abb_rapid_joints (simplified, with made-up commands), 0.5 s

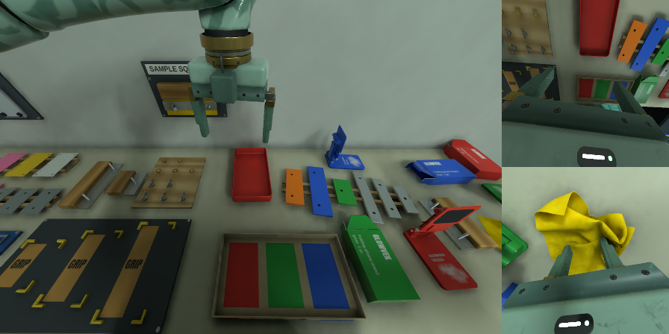R joints 139 101 -123 86 -133 111 -113, 358 -650 834, -2 -1 -100, -89 45 1, 52. L joints 134 16 -94 90 157 -116 104, 486 36 1056, 0 0 -100, -15 -99 0, 110. Torso joints 202. Base. Camera 209 2 1237, 71 1 -71, 1 -100 0
T_ROB_R: MoveAbsJ [138.8,101.4,-123.1,85.8,-133.0,110.8,-112.6], v10, fine, tool0;
T_ROB_R: g_MoveTo 51.8;
T_ROB_L: MoveAbsJ [133.8,16.4,-93.8,89.9,156.7,-116.2,103.8], v10, fine, tool0;
T_ROB_L: g_MoveTo 110.0;
Set_torso [202.4];
Set_base [0.0,0.0,0.0];

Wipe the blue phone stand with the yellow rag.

T_ROB_R: MoveAbsJ [139.0,101.9,-123.7,86.0,-132.5,109.5,-112.1], v10, fine, tool0;
T_ROB_R: g_MoveTo 41.9;
T_ROB_L: MoveAbsJ [133.9,16.2,-93.8,89.5,156.8,-116.3,103.7], v10, fine, tool0;
